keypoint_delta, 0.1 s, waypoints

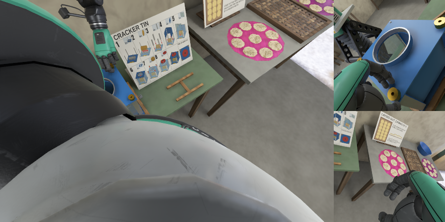R 444 152 95, -1 100 1, 6 -1 100, 31, tips 15 24 124, 23 70 125, 7 70 125, -10 40 66, -22 39 59. L -259 431 387, 0 100 -1, -15 1 99, 35, tips 16 -22 124, 24 -73 125, 6 -72 125, -10 -40 64, -21 -38 57. Base. Head 31 69. Camera 643, -1 94 35, 100 1 0

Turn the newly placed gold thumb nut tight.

R500499500502501504500501495t500500500r500500500l500500499 L500468501500501494499501503t499500500i500501500m500501500r500500501l500500501 B500500500 E498499
